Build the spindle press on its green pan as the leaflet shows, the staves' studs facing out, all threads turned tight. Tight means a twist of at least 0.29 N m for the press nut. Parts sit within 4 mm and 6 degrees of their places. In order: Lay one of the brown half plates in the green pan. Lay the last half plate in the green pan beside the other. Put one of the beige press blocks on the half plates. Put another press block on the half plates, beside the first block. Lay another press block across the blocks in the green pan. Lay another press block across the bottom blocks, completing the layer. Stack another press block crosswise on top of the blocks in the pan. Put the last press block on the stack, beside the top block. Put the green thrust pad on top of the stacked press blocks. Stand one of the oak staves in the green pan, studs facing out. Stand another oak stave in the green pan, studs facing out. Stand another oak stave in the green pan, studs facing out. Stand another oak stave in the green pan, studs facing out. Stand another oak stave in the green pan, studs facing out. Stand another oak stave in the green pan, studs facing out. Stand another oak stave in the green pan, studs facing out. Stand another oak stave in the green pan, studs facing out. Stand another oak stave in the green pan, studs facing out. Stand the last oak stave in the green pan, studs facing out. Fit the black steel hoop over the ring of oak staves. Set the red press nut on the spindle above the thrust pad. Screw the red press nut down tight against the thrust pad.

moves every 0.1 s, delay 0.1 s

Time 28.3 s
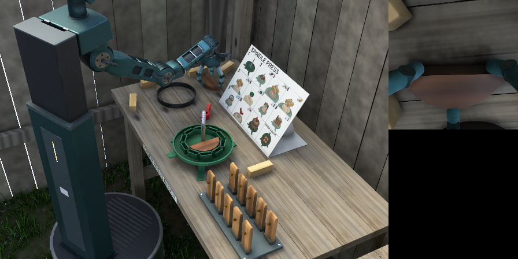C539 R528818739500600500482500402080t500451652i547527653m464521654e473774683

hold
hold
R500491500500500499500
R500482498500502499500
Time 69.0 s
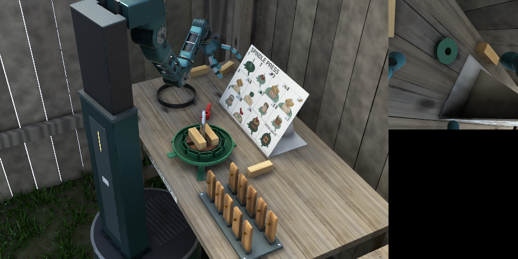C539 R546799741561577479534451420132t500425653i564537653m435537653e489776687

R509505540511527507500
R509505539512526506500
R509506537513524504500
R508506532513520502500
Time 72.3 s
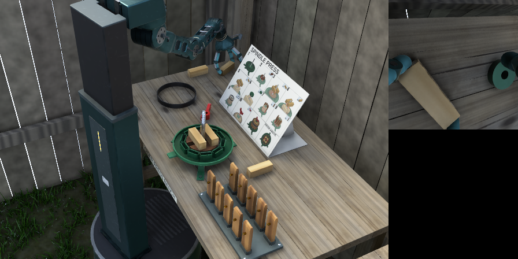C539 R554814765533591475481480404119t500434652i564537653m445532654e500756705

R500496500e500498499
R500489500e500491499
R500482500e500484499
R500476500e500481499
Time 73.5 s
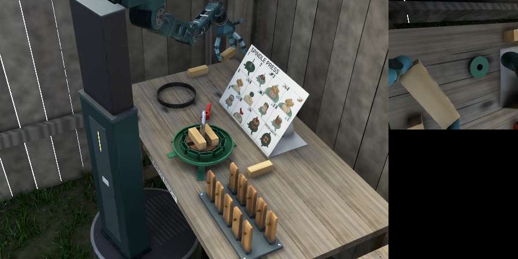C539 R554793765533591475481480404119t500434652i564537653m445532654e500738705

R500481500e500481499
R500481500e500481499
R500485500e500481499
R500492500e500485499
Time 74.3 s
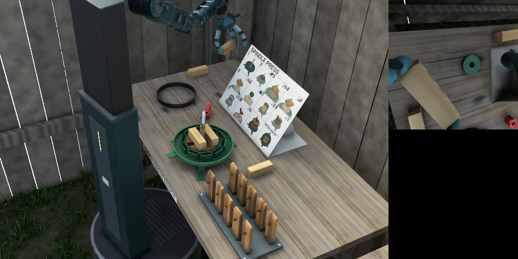C539 R554785765533591475481480404119t500434652i564537653m445532654e500726705

hold
R501494494501501501500
R504487487501502501500
R507480479503504501500
R509473473505504502500
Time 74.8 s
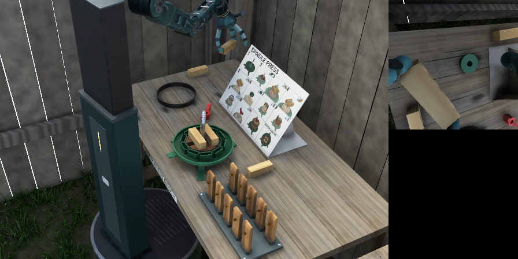C539 R555782763531592475480481404119t500434652i564537653m445532654e500729703

R510469468507503502500
R509468467509502501500
R509467465510500499500
R510466463511498498500
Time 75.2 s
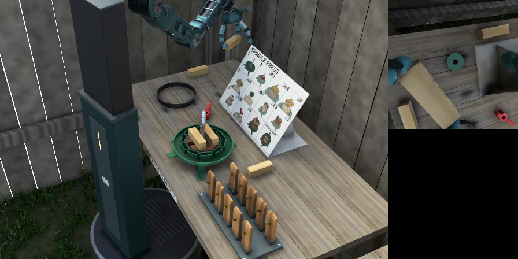C539 R559770750529594484476491403119t500434652i564537653m445532654e502738693

R510466458512496496500
R510466452513496493500
R509471444511496490500
R507477437507497489500
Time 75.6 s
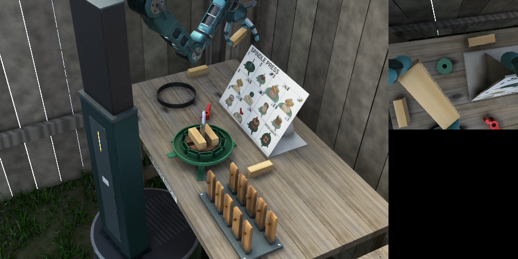C539 R563756733535594503481510402119t500434652i564537653m445532654e503746679

R505486433503499490500
R504495432500502492500
R504504432496504494500
R504510432494505495500
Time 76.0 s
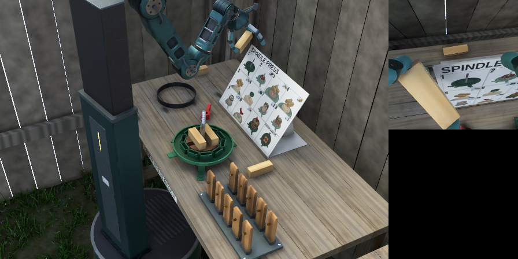C539 R566749705548587510485520403119t500434652i564537653m445532654e499753662

R503515433492505497500
R504519434491505499500
R506522435491505500500
R508524436491504500500
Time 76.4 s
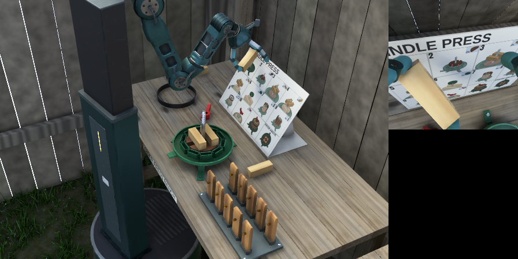C539 R567755676553585498479511403119t500434652i564537653m445532654e491758650

R508525437492503500500
R507526437493502500500
R502525437493503500500
R494525437493503501500
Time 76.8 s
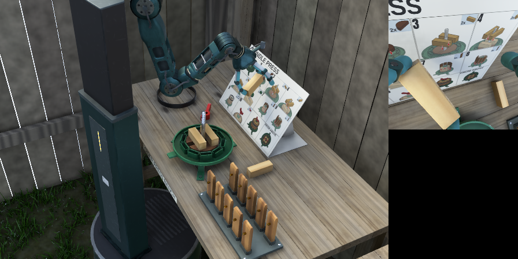C539 R571765648553584486475500403119t500434652i564537653m445532654e485760643

R483523440492504502500
R472520443492506504500
R461516449492507506500
R452512456493509507500
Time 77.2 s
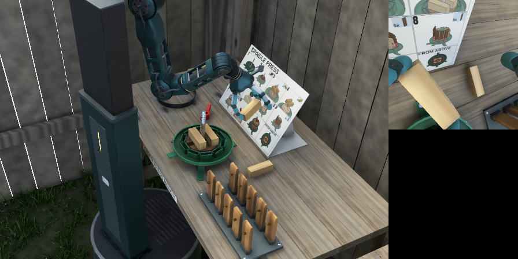C539 R564775622549583474470489405119t500434652i564537653m445532654e478761640

R444508464494511508500
R440505471495512510500
R443503480497513510500
R450501487500513508500
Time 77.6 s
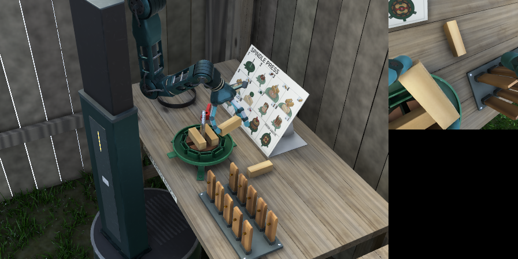C539 R541780605535585462459477412119t500434652i564537653m445532654e468762644

R461501493503513506500
R474501497505512504500
R486504499506509502500
R494508499506507500500
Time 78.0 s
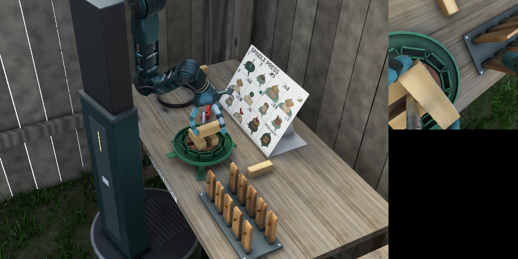C539 R524781601521589460446476419119t500434652i564537653m445532654e463762648

R498508500504505500500
hold
hold
R501502500501499501500
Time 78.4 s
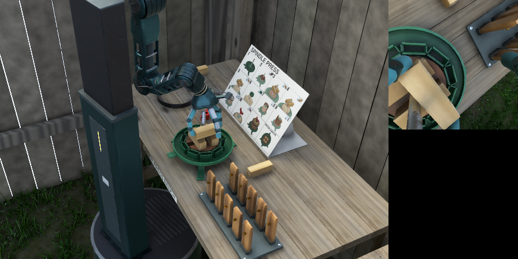C539 R522783601518591464440481422119t500434652i564537653m445532654e462761649

R501506499501499502500
R501507499501499502500
R501507500
R500506500
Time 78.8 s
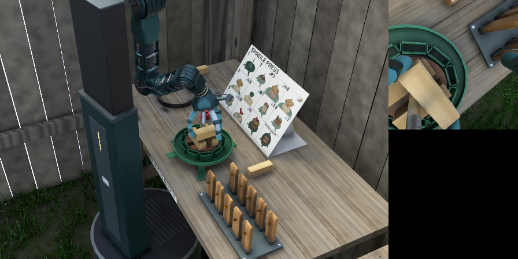C539 R522785601516592465441481421119t500434652i564537653m445532654e463762648

R499505501
hold
hold
hold
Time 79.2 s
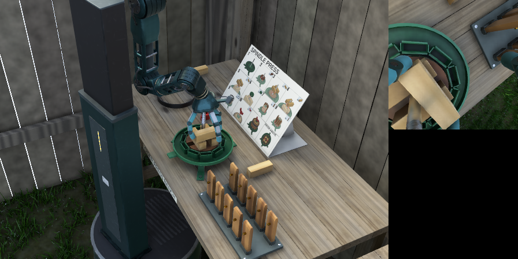C539 R522787601516592465441481421119t500434652i564537653m445532654e462761649

Rt500496500m494503500
Rm493504499
Rt500496500m492505499
R500501500t500496500m493504499
hold
Rt500497500m498501500
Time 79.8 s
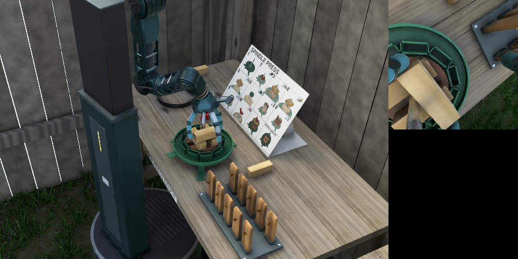C539 R522787601516592465441481421128t500430652i564537653m437537653e462761649

Rt500497500
Rm501500500
hold
hold
R500489500500502500500
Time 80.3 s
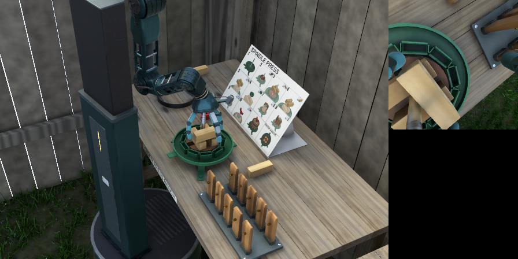C539 R522788601516592465441481421132t500425652i564537653m435537653e462761649

R503478499500505498500
R516474493501513494500
R531477487504523489500
R547487484510530488500
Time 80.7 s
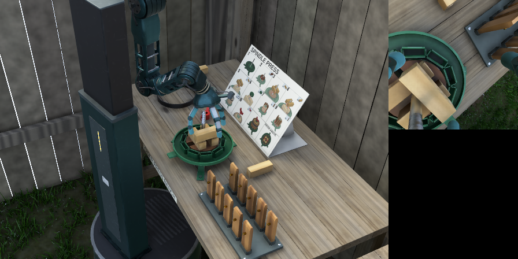C539 R525780600517592464434484427132t500425652i564537653m435537653e465762646

R557501484517533489500
R558518486522531494500
R551530489523528499500
R541535491521523503500
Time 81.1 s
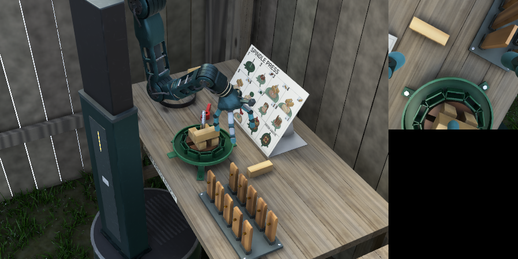C539 R547780594515596478407506464132t500425652i564537653m435537653e478760635

R533535492519518506500
R527533491516513508500
R524530490514510509500
R521526491512508509500
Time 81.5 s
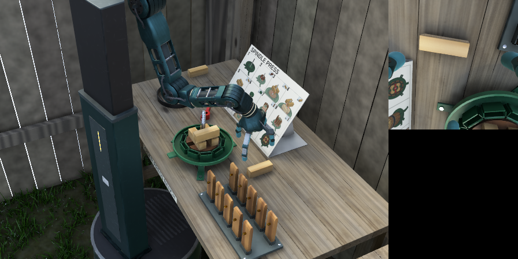C539 R562794591504600504400504493132t500425652i564537653m435537653e492756625

R517522493510507509500
R512516495508506508500
R508510497506504507500
R504504498503502503500
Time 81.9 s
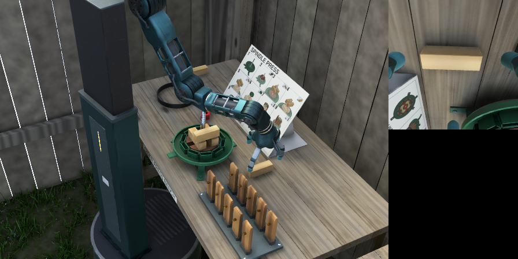C539 R570804588491598520401490504132t500425652i564537653m435537653e504748616

R501501499501501501500
hold
hold
R497509506
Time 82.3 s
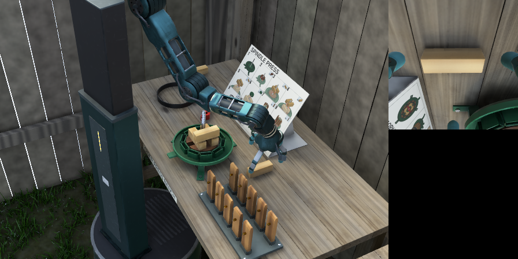C539 R571805587488596523401486506132t500425652i564537653m435537653e507745614

R495517512500499499500
R494520515
R494518513
R495515511
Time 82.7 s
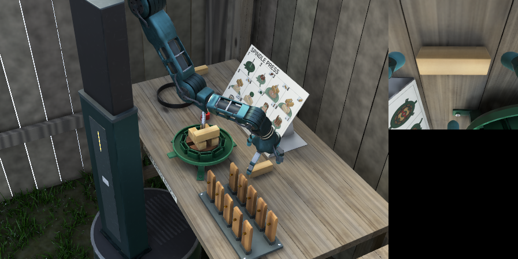C539 R569811591489597523401487505132t500425652i564537653m435537653e504748617

R496512508
R498506504
R499502501
hold
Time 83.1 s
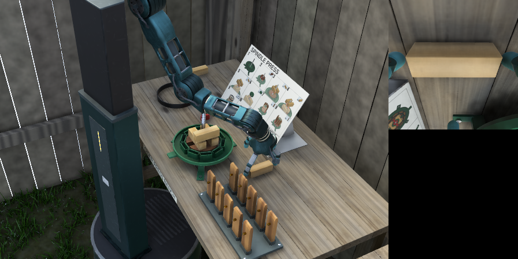C539 R567816595489597523401487505132t500425652i564537653m435537653e502750620

hold
Rt500506501i490494502
hold
Rt500506501
Rt500504500i494496500
Rt500503500
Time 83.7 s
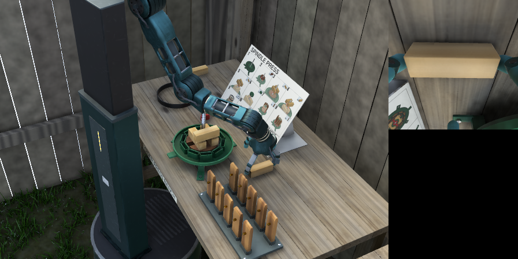C539 R567816595489597523401487505122t500431653i556532654m435537653e502750620

Ri495497500
Rt500503499i493496500
hold
Rt500504500i493496500
Rt500508500
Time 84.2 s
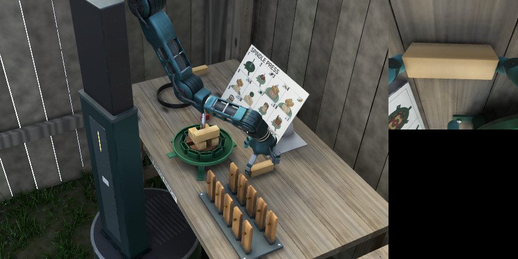C539 R567816595489597523401487505120t500431652i553531654m435537653e502750620

Rt500511501
hold
R500498500
R500489500t500504500
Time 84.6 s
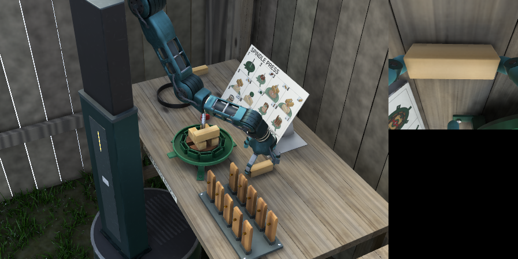C539 R567816595489597523401487505119t500434652i555532653m435537653e502750620

R499479502500500499500t500508500
R495472514502499497500t500509500
R490470528505497495500t500511501
R483471544509495495500t500513501
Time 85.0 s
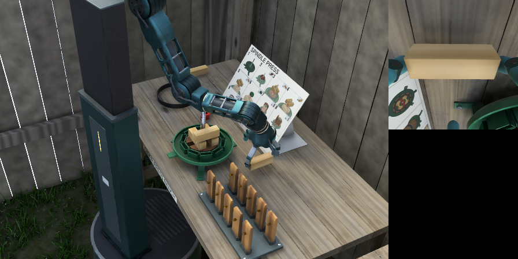C539 R566807599492596525401490503119t500435652i555532653m435537653e500751621

R478473555511494497500t500514501
R472474558511494499500
R467475556509494500500
R459476551507494501500
